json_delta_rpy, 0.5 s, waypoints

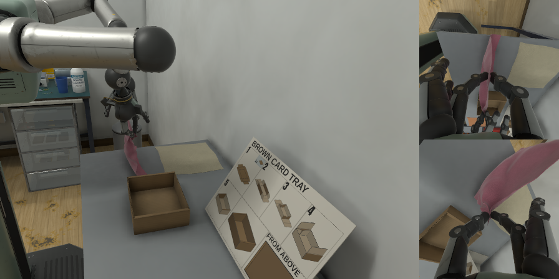R 392 -49 191, 20 24 -95, 61 73 31, 0, tips 0 -8 146, 23 83 143, 0 10 149, -23 78 145. L 400 140 201, 1 -13 -99, 100 -3 1, 0, tips 0 8 146, 23 -78 145, 0 -7 148, -23 -78 145. Base. Camera 228 -1029 670, 39 80 -45, 91 -40 8

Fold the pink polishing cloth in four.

{"right": {"position": {"x": -33.3, "y": -0.7, "z": -30.9}, "rotation": {"roll": 0.1, "pitch": 0.1, "yaw": 0.0}, "thumb": {"thumb_x": 0.0, "thumb_y": 10.3, "thumb_z": -4.4}, "index": {"index_x": 0.0, "index_y": 5.1, "index_z": -3.8}, "middle": {"middle_x": 0.0, "middle_y": -18.1, "middle_z": -8.0}, "ring": {"ring_x": 0.0, "ring_y": -0.3, "ring_z": 0.2}}, "left": {"position": {"x": -32.9, "y": 0.3, "z": -30.9}, "rotation": {"roll": 0.0, "pitch": 0.1, "yaw": 0.0}, "thumb": {"thumb_x": 0.0, "thumb_y": -9.2, "thumb_z": -4.6}, "index": {"index_x": 0.0, "index_y": -1.0, "index_z": 0.1}, "middle": {"middle_x": 0.0, "middle_y": 15.6, "middle_z": -7.4}, "ring": {"ring_x": 0.0, "ring_y": -0.1, "ring_z": -0.1}}}
